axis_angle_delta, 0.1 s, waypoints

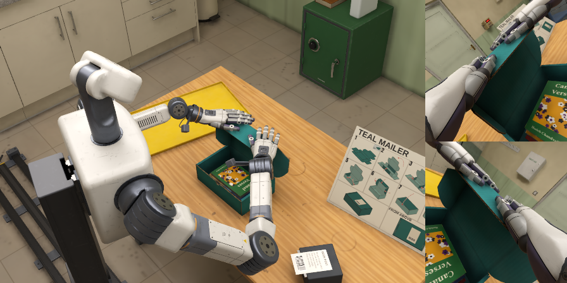R 566 151 174, 22 40 -89, 52 72 46, 29, tips 56 104 75, 27 142 98, 4 153 102, -18 145 97, -40 123 85. L 519 302 174, 38 -22 -90, -82 36 -43, 31, tips 55 -104 74, 27 -146 93, 4 -154 102, -18 -145 97, -40 -122 85. Base. Camera -82 -1027 1500, 27 68 -68, 90 -42 -6

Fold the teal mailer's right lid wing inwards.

right position: 0.0 0.0 2.0; rotation: -0.88 0.46 -0.06 2.3; gripper: 2.4; thumb: -0.2 0.0 0.1; index: 0.0 -1.1 1.1; middle: 0.0 0.0 0.0; ring: 0.0 -0.1 -0.1; little: 0.0 0.0 0.0
left position: 0.0 0.0 -1.4; rotation: 0.38 0.92 -0.09 0.7; gripper: 2.9; thumb: 0.0 0.0 0.0; index: 0.0 0.4 0.5; middle: 0.1 0.0 0.0; ring: 0.0 0.0 0.0; little: 0.0 0.0 -0.1
base: 0.0 0.0 0.0
